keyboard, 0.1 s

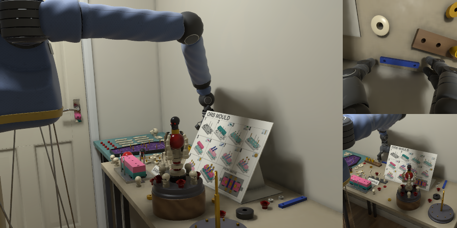R 181 466 1759, 8 100 5, -52 0 86, 128, tips 0 -76 177, 15 75 178, -15 74 178. Base. Camera 505, -1 15 99, 100 5 0

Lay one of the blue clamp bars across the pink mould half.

> f2
